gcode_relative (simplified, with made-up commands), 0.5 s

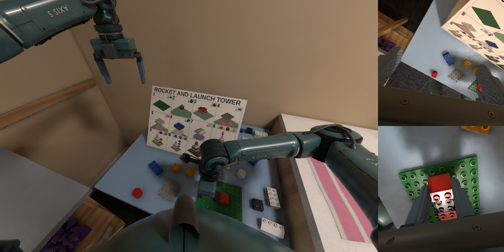R 300 -69 846, 0 0 -100, 95 -30 0, 30. L 559 208 1141, 0 1 -100, 0 -100 -1, 110. Base. Head -2 42. Camera 113 -3 1314, 75 -2 -66, -3 -100 0

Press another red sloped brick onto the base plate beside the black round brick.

T1 G91 G1 X-3.2 Y-4.7 Z-6.9 A0.1 B0.1 C-0.2 S20.4
